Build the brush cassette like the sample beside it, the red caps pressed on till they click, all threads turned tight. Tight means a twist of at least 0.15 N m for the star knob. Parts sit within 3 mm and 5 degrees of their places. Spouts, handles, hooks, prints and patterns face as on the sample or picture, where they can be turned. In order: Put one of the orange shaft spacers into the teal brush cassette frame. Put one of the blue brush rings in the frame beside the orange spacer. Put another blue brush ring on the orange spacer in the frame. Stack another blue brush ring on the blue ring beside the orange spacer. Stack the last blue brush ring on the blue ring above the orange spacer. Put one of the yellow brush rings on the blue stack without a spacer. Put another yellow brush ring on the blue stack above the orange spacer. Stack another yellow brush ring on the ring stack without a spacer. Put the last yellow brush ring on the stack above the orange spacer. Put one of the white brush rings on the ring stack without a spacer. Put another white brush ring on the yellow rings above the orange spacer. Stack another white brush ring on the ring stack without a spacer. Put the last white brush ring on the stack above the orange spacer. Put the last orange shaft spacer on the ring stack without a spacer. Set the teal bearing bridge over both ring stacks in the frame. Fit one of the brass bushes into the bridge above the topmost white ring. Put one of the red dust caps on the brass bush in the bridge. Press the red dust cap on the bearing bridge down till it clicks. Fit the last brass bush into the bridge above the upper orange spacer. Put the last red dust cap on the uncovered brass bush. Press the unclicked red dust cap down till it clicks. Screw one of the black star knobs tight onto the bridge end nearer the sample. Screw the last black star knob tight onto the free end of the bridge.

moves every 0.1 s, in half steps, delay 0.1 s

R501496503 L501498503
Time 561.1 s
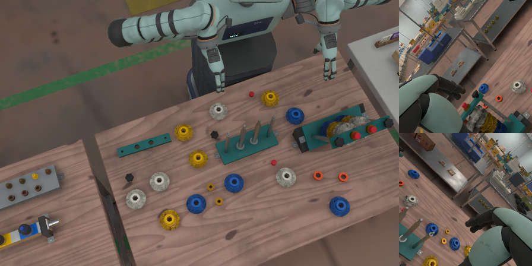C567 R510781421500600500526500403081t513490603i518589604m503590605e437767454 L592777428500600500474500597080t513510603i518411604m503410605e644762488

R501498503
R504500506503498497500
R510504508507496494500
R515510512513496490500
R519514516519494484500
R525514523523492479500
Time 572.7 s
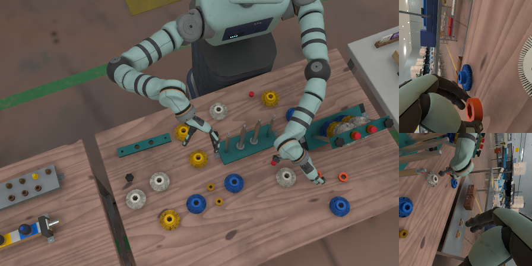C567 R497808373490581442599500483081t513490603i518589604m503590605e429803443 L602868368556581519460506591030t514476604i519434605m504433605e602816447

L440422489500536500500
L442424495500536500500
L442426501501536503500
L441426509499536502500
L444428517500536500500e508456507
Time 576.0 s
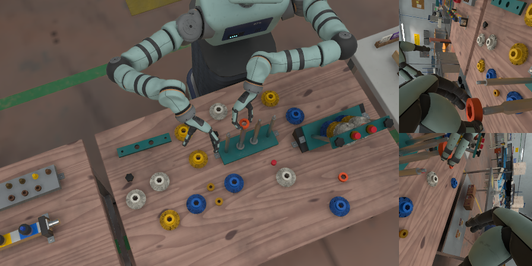C567 R497808373490581442599500483081t513490603i518589604m503590605e429803443 L536823400527581448585506553030t514476604i519434605m504433605e616787453

L506542502
L501558503
L501562503
L501562503
L501576503
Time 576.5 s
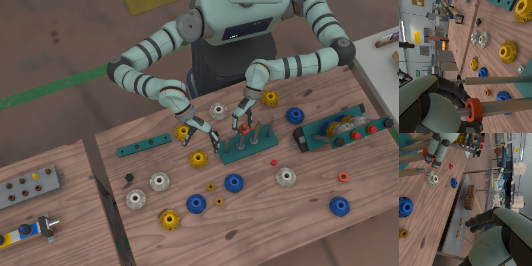C567 R497808373490581442599500483081t513490603i518589604m503590605e429803443 L537836400528581448584506554030t514476604i519434605m504433605e616795451

L503590503
L503596503
L501596503
L501586503e492560499
L500572504e491548501
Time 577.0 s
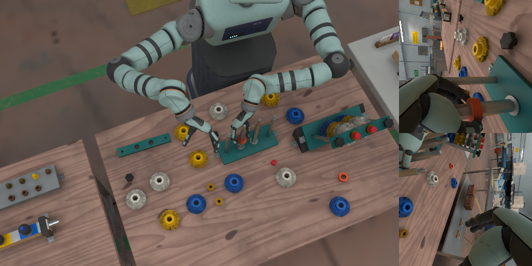C567 R497808373490581442599500483081t513490603i518589604m503590605e429803443 L537861400528581448584506554030t514476604i519434606m504433605e616812449

L500548504500500500500
L501528503
L501512503
hold
hold
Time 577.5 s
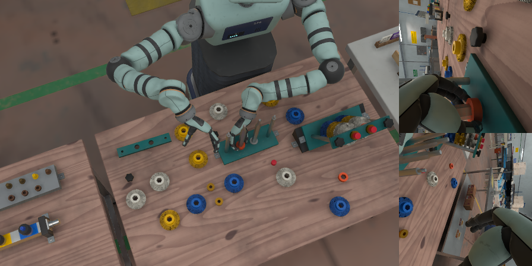C567 R497808373490581442599500483081t513490603i518589604m503590605e429803443 L537874400528581448584506555030t513476604i519434605m504433605e615821449

hold
L502494501t502490498i500508499
L502492501t500497499i500503500
L501488503t500501500i500499500m500499500
L500484504t500501500m500498500
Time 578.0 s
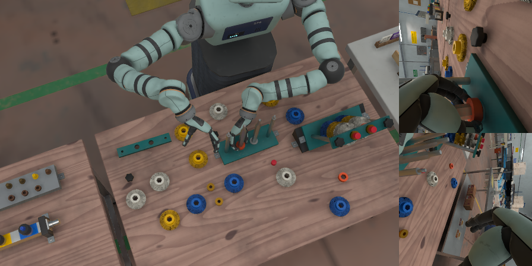C567 R497808373490581442599500483081t513490603i518589604m503590605e429803443 L537874400528581448584506555030t513476604i519433606m504433605e615820449

L497480514t500502500i500498500m500497500
L490478526t500502500i500498500m500497500
L480476541t500508500i500495500m500494500
L475472554t500512500i499495500
L494464554t500511500i499498500m500497500
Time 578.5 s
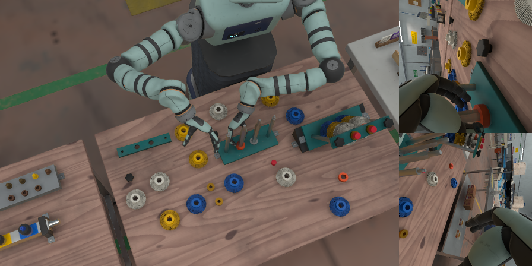C567 R497808373490581442599500483081t513490603i518589604m503590605e429803443 L534869405528581448584506555038t513481604i519430606m503429605e614818449

L523456545i499501500m500501500e525466503
L548446542500502500500t500504500m500503500
L566438541
L573432539m500501500
L573430533
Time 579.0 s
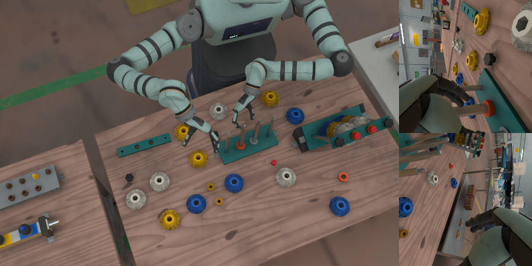C567 R497808373490581442599500483081t513490603i518589604m503590605e429803443 L541857418527581448584507553051t513492604i518428606m503429605e622809451

L575428527
L577426523
L576426519
L577428513
L580430505
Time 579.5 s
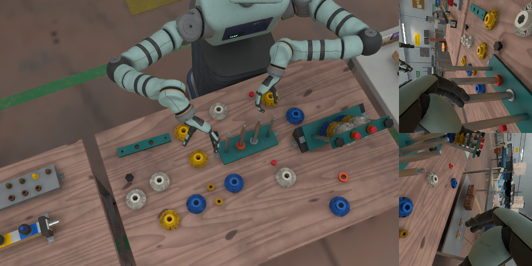C567 R497808373490581442599500483081t513490603i518589604m503590605e429803443 L561838425527581448584506553051t513492604i518428606m503429605e643795465

L582432498
L584436488
L583442479
L579450475500498500500
L572456474e522490549
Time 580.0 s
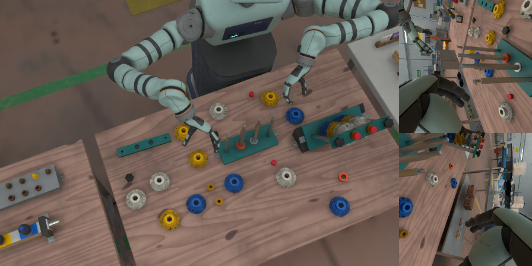C567 R497808373490581442599500483081t513490603i518589604m503590605e429803443 L584821423527581448584506553051t513492604i518428606m503429605e659789486

L552466482e513492533
L531478493e507500516
L514490497
L504494500500498500500
hold
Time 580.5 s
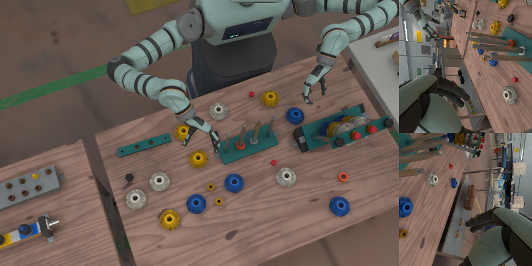C567 R497808373490581442599500483081t513490603i518589604m503590605e429803443 L596813418527581448584506554051t513492604i518428606m503429605e663787495

hold
hold
hold
R500490504 L500490504498500499500e500508494
R500476506498500499500e505490498 L500478506e501508492
R500468506e507484498 L500470504e497504490
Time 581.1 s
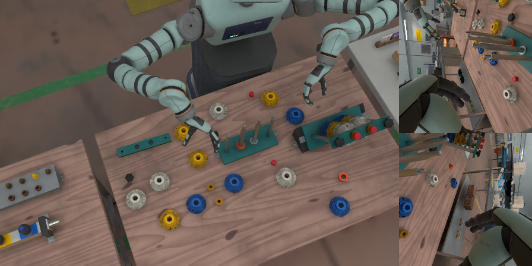C567 R497807373490581442599500483081t513490603i518589604m503590605e429803443 L596813418528581448584506555051t513492604i518428606m503429605e663788494

R500476504e508484497 L499476502e496506488
R503494499502500501500e506494496 L500492500e497516486
Re507504492 L501502498e498516489
R501500498
hold
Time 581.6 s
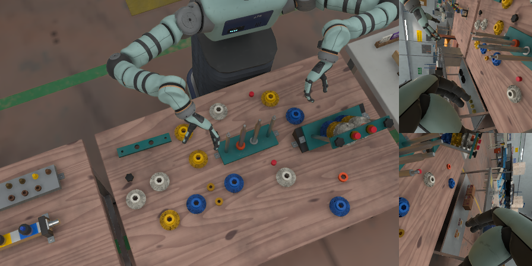C567 R497803373490581442599500483081t513490603i518589604m503590605e430799443 L596809418528581448584506555051t513492604i518428606m503429605e663790492

L500494504500500500500
hold
B502494497
B505484491
B507473485
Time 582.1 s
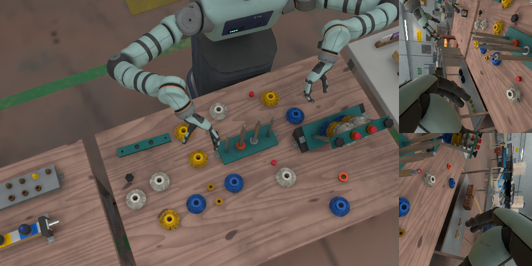C567 R496803373489581442598501483081t513490603i518589604m503590605e429800443 L596809418527581448584507554051t513492604i518428606m503429605e662790491

B510462479
B513453475
B514446471
B515441468
B516439466
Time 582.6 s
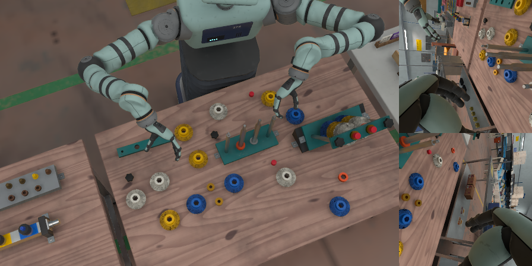C567 R462804365485581443597500474081t513490603i518589604m503590605e401800441 L565809402523581446588506547051t513492604i518428606m503429605e638790469

B516438466
B515440467
B514443469
B513449472
B512457476
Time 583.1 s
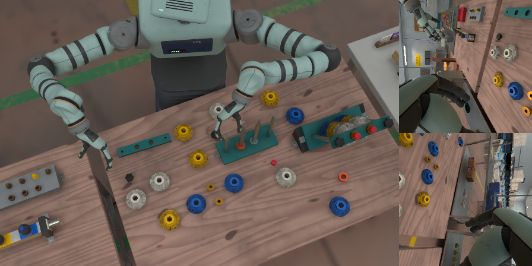C567 R410804360478581446593500463081t513490603i518589604m503590605e360800443 L516809383516581444593506535051t513492604i518428606m503429605e598790441

B509467481
B506478488
B503489494
hold
hold
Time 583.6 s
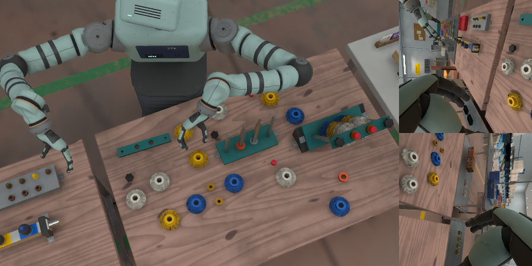C567 R385804360475581447590500457081t513490603i518589604m503590605e340799445 L492809376513581443595506530051t513492604i518428606m503429605e578790430

hold
hold
hold
hold
hold
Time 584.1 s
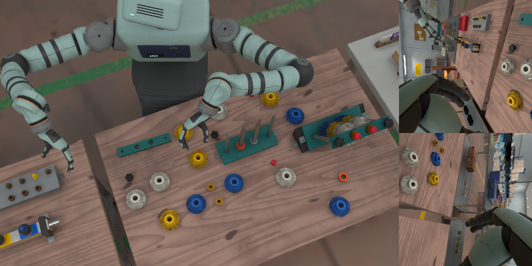C567 R385804360475581447590500457081t513490603i518589604m503590605e340800445 L493809376513581443595506530051t513492604i518428606m503429605e578790429

hold
L515504499500496500500
L530510495500490500500
L553520486500482500500
L574530480500476500500
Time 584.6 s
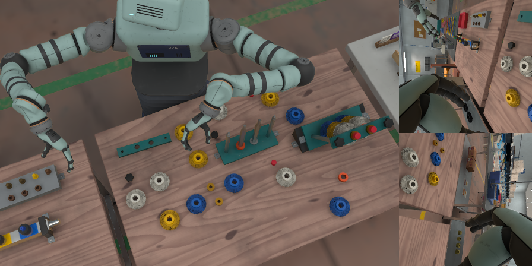C567 R385803360475581447590500457081t513490603i518589604m503590605e340800445 L496810376515581443594506533051t513492604i518428606m503429605e580790431

L588536478500470500500
L595536477500468500500
L598536474500468500500
L596536473498468499500
L596536475499468497500
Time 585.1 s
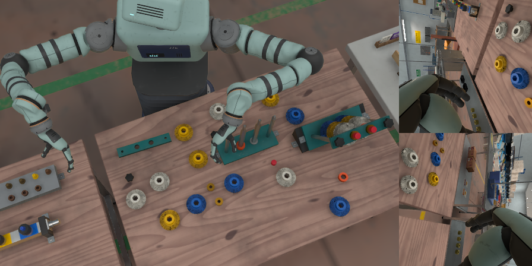C567 R386803360475581447590500457081t513490603i518589604m503590605e340800445 L521821369529581449582507557051t513492604i518428606m503429605e589793443

L596536475501468498500
L596536473500468500500
L596536473498466499500
L596534473498466499500
L596534473500468500500
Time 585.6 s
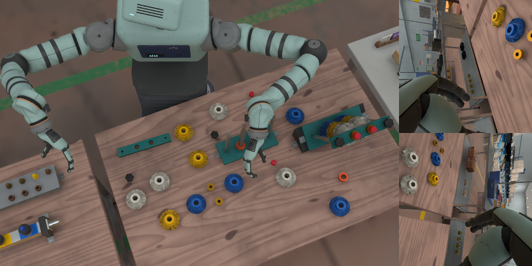C567 R386803360475581447590500457081t513490603i518589604m503590605e340800445 L548832361543581461560506579051t513492604i518428606m503429605e593794452

L596536473500468500500
L596536473500468500500
L594536472500468500500
L594536472499468497500e495518479
L597534471499468497500
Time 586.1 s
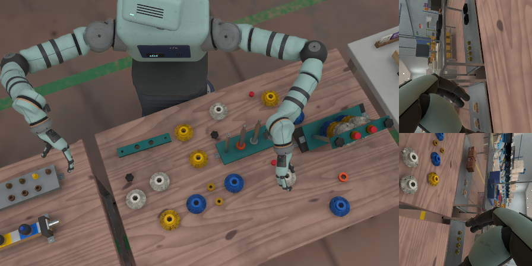C567 R386803360475581447590500457081t513490603i518589604m503590605e340800445 L575842354553582476533506594051t513492604i518428606m503429605e594798452

L595534471498468499500
L594534472498468499500
L595534471500468500500
L595538471500468500500
L593540472499468497500
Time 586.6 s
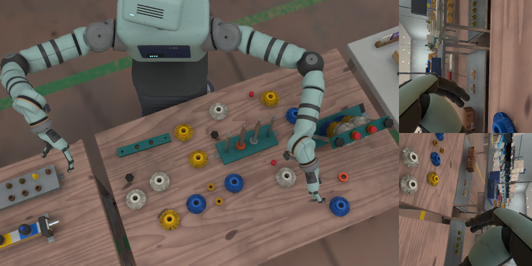C567 R386803360474581447590500457081t513490603i518589604m503590605e340800445 L603853346558581493503506600051t513492604i518428606m503429605e591805445

L583544474499470497500
L568548479498472499500
L542542486498480499500
L517530494498488499500
L503514499
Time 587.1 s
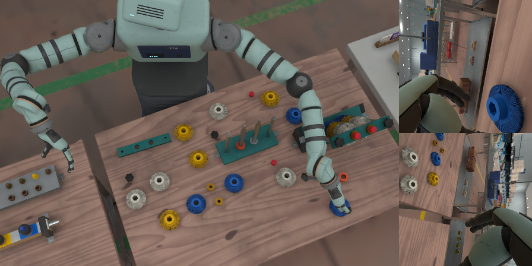C567 R386803360474581447590500457081t513490603i518589604m503590605e340800445 L624866341558581509477506597051t513492604i518428606m503429605e583816432

hold
L497496501501500498500
L497496501
hold
hold
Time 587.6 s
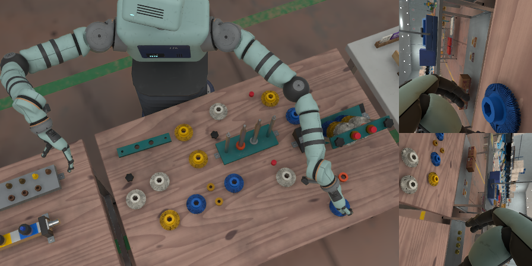C567 R386803360474581447590500457081t513490603i518589604m503590605e340800445 L625868340558581510475506597051t513492604i518428606m503429605e581818430

hold
L497494503
L494494504
hold
hold
L499510502
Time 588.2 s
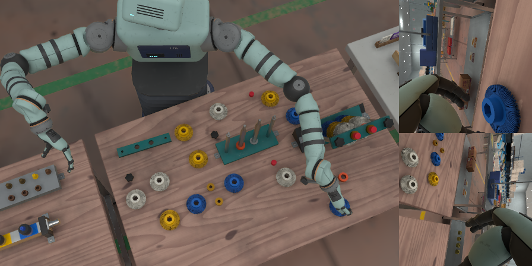C567 R386803360474581447590500457081t513490603i518589604m503590605e340800445 L624868340558581510475506597051t513492604i518428606m503429605e581818430

L499524502499502502500
R499498502 L499528502
L499526504
L497514503
hold
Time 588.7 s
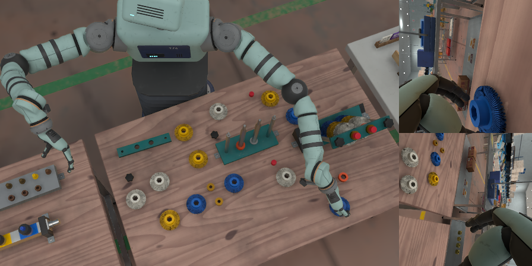C567 R386803360474581447590500457081t513490603i518589604m503590605e340800445 L624874340558581510476506597051t513492604i518428606m503429605e580821429

L499496504
hold
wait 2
Lt501487500i500511500m500505500
Lt502485500
hold
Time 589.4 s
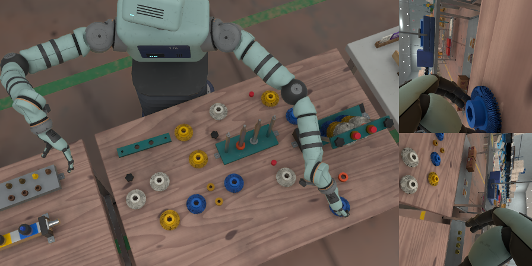C567 R386803360474581447590500457081t513490603i518589604m503590605e340800445 L624875340558581509476506597041t514486605i518434606m504431605e580821429

Lt501493500m500501500
Lt501491499i500504499
Lt501489499i500507498
Lt501487497i500509497
Lt501486497
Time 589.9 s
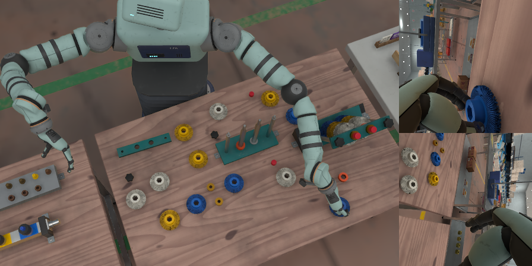C567 R386803360474581447590500457081t513490603i518589604m503590605e340800445 L624875340558581509476506597031t514479605i518436605m504433605e580821429

Lt501486496i499510498
hold
hold
L499482504500502500500
L494466504500504500500
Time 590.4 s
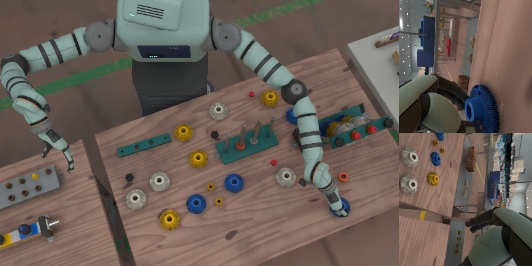C567 R386803360474581447590500457081t513490603i518589604m503590605e340800445 L624875340558581509476506597030t514477605i518435605m504433605e580821429

L480444507500508500500e518464515
L460428510500514500500
L436426516500520500500
L419434520500522500500
L411440519500520500500
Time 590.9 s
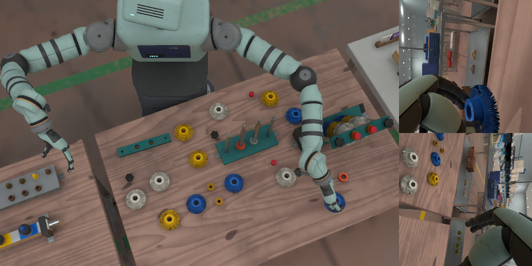C567 R386803360474581447590500457081t513490603i518589604m503590605e340800446 L613859342559581502489506599030t514477605i518434605m504433605e586812436

L407442518499520502500
L407444518501522503500
L408444520502522501500
L407442519500520500500
L407442519500520500500
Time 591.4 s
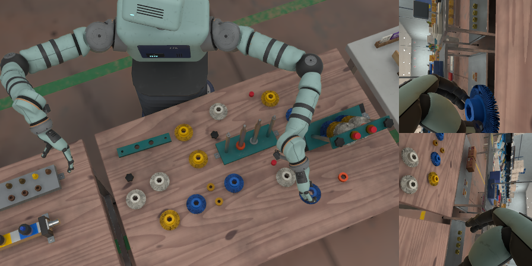C567 R386803360474581447590500457081t513490603i518589604m503590605e340800445 L588844346558581490509506599030t514477605i518434605m504433605e590803443

L407444519502522501500
L409444518501522503500e494478493
L409442518499522502500
L407442518500522500500
L407440518500522500500
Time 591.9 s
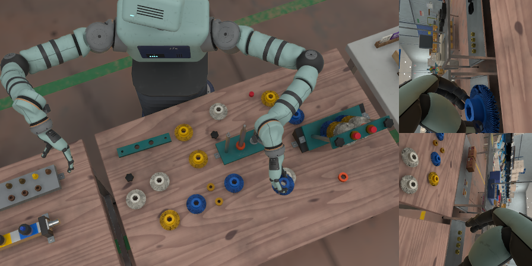C567 R386803360474581447590500457081t513490603i518589604m503590605e340800445 L563829350555581478529506596030t514477605i518434605m504433605e589797443

L409442518500520500500
L415444519502520501500
L427450517501518503500
L446462511499512502500
L467474508500508500500
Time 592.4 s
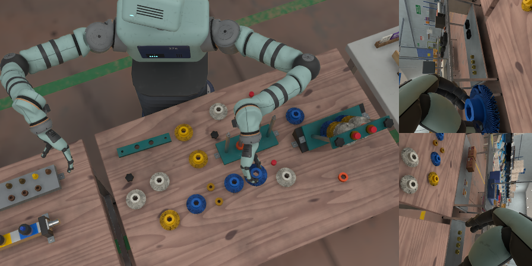C567 R386803360474581447590500457081t513490603i518589604m503590605e340800445 L540815354550581469545506589030t514477605i518434605m504433605e585794437

L485486505
hold
hold
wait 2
L501498503
L503500503
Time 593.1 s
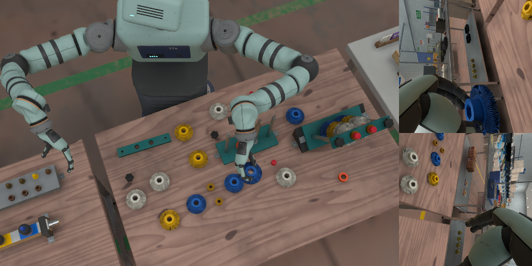C567 R386803360475581447590500457081t513490603i518589604m503590605e340800445 L537813354549581468548506588030t514477605i518434605m504433605e583793435

hold
hold
hold
B498501504
B492503515
B483505531
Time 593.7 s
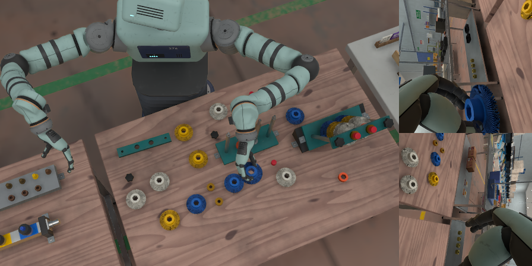C567 R386804359475581447590500457081t513490603i518589604m503590605e340800445 L538814355549581468547506588030t514477605i518434605m504433605e584793436

B475508546
L506492511 B469510557
B466511564
B465510567
B466510565
